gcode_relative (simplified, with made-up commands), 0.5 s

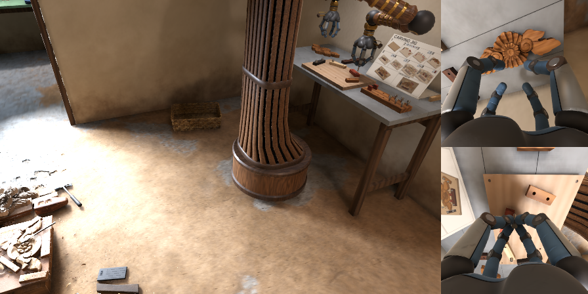R 498 -136 121, -1 0 -100, -71 70 0, 11, tips 0 -15 178, 15 0 178, 0 15 179, -15 0 179. L 687 434 143, 0 0 -100, -44 90 0, 62, tips 0 41 179, 41 0 179, 0 -41 179, -41 0 178. Base. Camera -1059 -1568 808, 31 75 -58, 93 -37 1

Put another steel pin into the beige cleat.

T1 G91 G1 X26.1 Y115.5 Z1.8 A-0.1 B-0.3 C0.5 S0.0
T2 G91 G1 X-0.1 Y0.4 Z-0.1 A0.0 B0.0 C0.0 S62.2
